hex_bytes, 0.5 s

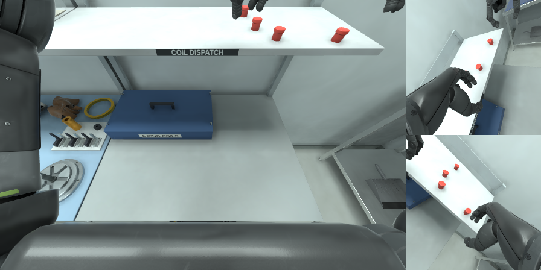R 359 72 308, 0 100 0, -16 0 99, 46, tips 15 16 124, 23 77 125, 6 77 125, -10 40 66, -21 39 59. L 80 72 326, -1 100 0, -68 -1 -73, 46, tips 15 -16 124, 24 -77 125, 6 -77 125, -10 -40 66, -21 -39 59. Base. Head 0 54. Camera 575, 0 83 55, 100 0 0

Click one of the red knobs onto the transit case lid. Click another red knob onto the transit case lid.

86CB1285980B80784685B8008008008008008008008008008008008008008008006812DD82A803806870858800800800800800800800800800800800800800800800800800800800800
